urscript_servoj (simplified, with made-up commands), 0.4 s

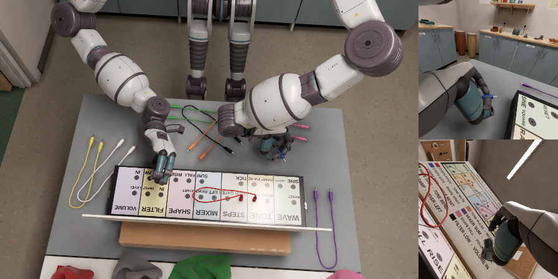R joints 32 42 -54 105 -73 -45 88, 726 -161 158, 92 -12 -37, 38 39 84, 12, tips 24 35 133, 26 81 135, 8 54 93. L joints 96 22 -132 101 74 -101 -130, 560 235 51, 45 42 -79, 66 -75 -2, 0, tips 24 -42 133, 27 -69 135, 9 -55 82. Torso joints 553. Base. Camera 1060 -17 1194, -43 0 -90, -6 100 3
right: servoj([0.5571, 0.7372, -0.9446, 1.8258, -1.2667, -0.7816, 1.5321])
right: rq_move(229)
right: set_thumb([0.024, 0.035, 0.133])
right: set_index([0.026, 0.081, 0.135])
right: set_middle([0.008, 0.054, 0.093])
left: servoj([1.6784, 0.3881, -2.2981, 1.7644, 1.2867, -1.7577, -2.2652])
left: rq_move(255)
left: set_thumb([0.024, -0.042, 0.133])
left: set_index([0.027, -0.069, 0.135])
left: set_middle([0.009, -0.055, 0.082])
set_torso([0.553])
set_base([0.000, 0.000, 0.0000])

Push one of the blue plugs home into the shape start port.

right: servoj([0.5568, 0.7375, -0.9446, 1.8255, -1.2670, -0.7815, 1.5330])
right: rq_move(228)
right: set_thumb([0.024, 0.035, 0.134])
left: servoj([1.7138, 0.4152, -2.1892, 1.7868, 1.4873, -1.7855, -2.2821])
left: set_thumb([0.026, -0.048, 0.131])
left: set_index([0.029, -0.063, 0.133])
left: set_middle([0.009, -0.056, 0.079])
set_base([0.000, 0.000, 0.0001])
